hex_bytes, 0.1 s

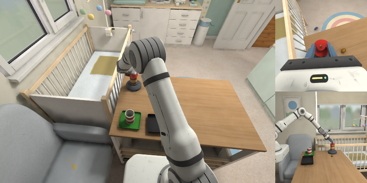R -35 624 746, 24 72 65, 94 0 -34, 41. Base. Head 4 49. Camera 787, 0 75 66, 100 0 0

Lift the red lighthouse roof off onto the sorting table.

7FD7FE805800800800A0A800800800800800
